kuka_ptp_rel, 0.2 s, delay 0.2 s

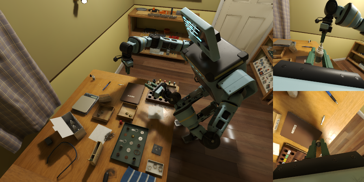R joints 136 23 -88 60 95 -101 23, 658 -199 149, 0 -1 -100, 25 -97 1, 16. L joints 82 35 -50 123 33 -30 26, 556 2 175, 59 -81 -1, -81 -59 -2, 23. Torso joints 263. Base. Camera 806 665 843, -17 -67 -72, -97 25 0

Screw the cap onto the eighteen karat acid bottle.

R: PTP_REL {A1 1.89, A2 -3.90, A3 2.35, A4 1.49, A5 1.33, A6 -2.33, A7 1.47}
R: GRIP(10.7)
L: PTP_REL {A1 0.14, A2 -0.05, A3 -0.08, A4 -0.18, A5 0.10, A6 0.05, A7 -0.07}
L: GRIP(20.7)
